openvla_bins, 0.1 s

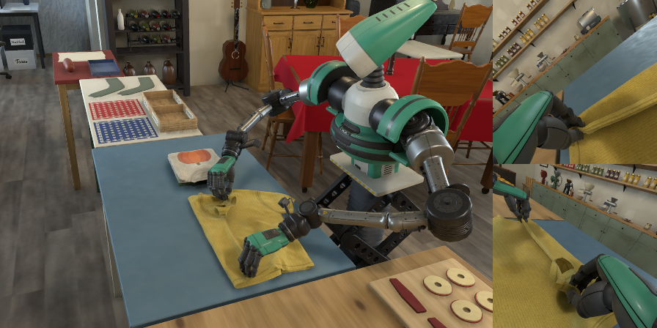R -70 107 1445, 7 100 6, -59 9 -81, 0, tips 18 44 122, 21 59 125, 4 57 125, -13 52 122, -28 55 109. L 1 276 1141, -39 88 29, 84 21 50, 0, tips 14 -39 126, 24 -49 125, 4 -51 127, -13 -47 122, -28 -49 110. Base. Camera 1596, 4 -89 -46

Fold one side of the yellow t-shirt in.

128 128 128 128 128 128 0 128 126 129 128 129 129 128 128 128 128 128 128 128 128 128 129 128 128 128 128 128 0 128 130 129 128 126 129 128 127 128 128 127 128 128 127 128 128 128 128
